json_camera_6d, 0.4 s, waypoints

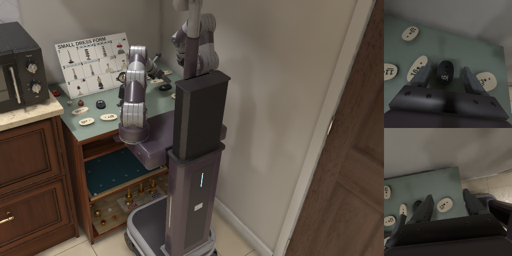R -8 -310 2006, 26 63 73, 59 50 -63, 72. L -162 -290 2142, 49 33 80, 65 48 -59, 72. Base. Camera 1884, 7 -81 -58
{"right": {"position": [-0.008, -0.310, 2.006], "rotation": [0.761, -0.602, 0.242, 0.593, 0.495, -0.635], "gripper": 0.072}, "left": {"position": [-0.162, -0.290, 2.142], "rotation": [0.581, -0.813, -0.024, 0.647, 0.480, -0.593], "gripper": 0.072}, "base": [0.000, 0.000, 0.000]}

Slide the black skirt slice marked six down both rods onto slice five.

{"right": {"position": [-0.008, -0.311, 2.006], "rotation": [0.761, -0.602, 0.242, 0.593, 0.494, -0.635], "gripper": 0.072}, "left": {"position": [-0.157, -0.256, 2.176], "rotation": [0.587, -0.809, -0.036, 0.641, 0.491, -0.590], "gripper": 0.072}, "base": [0.000, 0.000, 0.000]}
